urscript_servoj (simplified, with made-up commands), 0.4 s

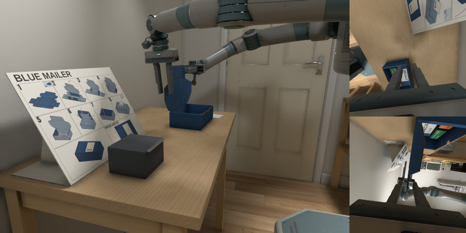R joints 87 32 -121 58 29 66 61, 762 -103 998, 8 100 -3, -100 8 3, 36. L joints 89 15 -90 51 -82 87 -62, 777 116 928, -6 -15 -99, 99 -12 -4, 36. Torso joints 686. Base. Camera 441 1036 1055, 30 -92 -24, -95 -31 0
right: servoj([1.5191, 0.5589, -2.1188, 1.0063, 0.5016, 1.1498, 1.0586])
right: rq_move(184)
left: servoj([1.5512, 0.2689, -1.5727, 0.8818, -1.4281, 1.5113, -1.0826])
left: rq_move(183)
set_torso([0.686])
set_base([0.000, 0.000, 0.0000])

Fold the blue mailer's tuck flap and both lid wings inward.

right: servoj([1.5198, 0.5585, -2.1188, 1.0054, 0.5019, 1.1506, 1.0606])
right: rq_move(255)
left: servoj([1.5511, 0.2666, -1.5727, 0.8764, -1.4277, 1.5128, -1.0856])
left: rq_move(255)
set_base([0.000, 0.000, -0.0002])
